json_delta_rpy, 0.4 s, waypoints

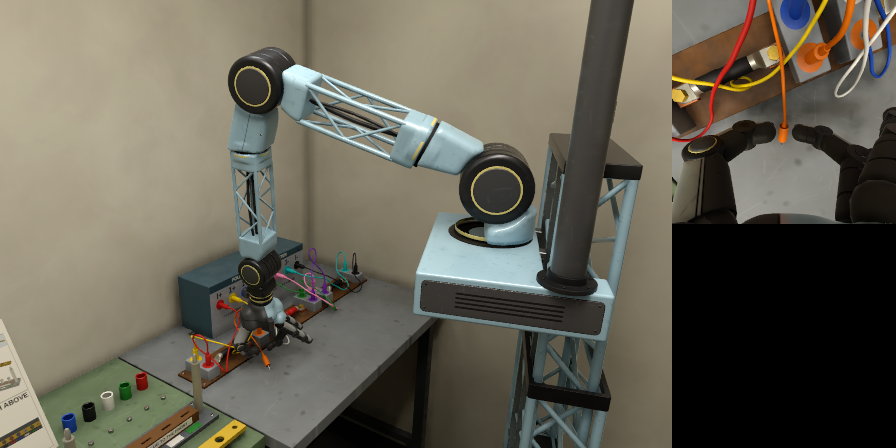R 615 -121 37, 8 -18 -98, -69 -72 7, 19, tips 0 -22 158, 30 124 157, 0 20 160, -30 125 157. Base. Camera 78 1042 832, 26 -91 -32, -96 -28 1

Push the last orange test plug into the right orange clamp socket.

{"arm": {"position": {"x": 3.0, "y": -6.7, "z": -20.9}, "rotation": {"roll": 0.7, "pitch": 0.5, "yaw": -1.0}, "thumb": {"thumb_x": 0.0, "thumb_y": 0.1, "thumb_z": 0.1}, "index": {"index_x": 0.0, "index_y": 0.3, "index_z": -0.2}, "middle": {"middle_x": 0.0, "middle_y": 0.5, "middle_z": 0.2}, "ring": {"ring_x": 0.0, "ring_y": -0.7, "ring_z": 0.9}}}
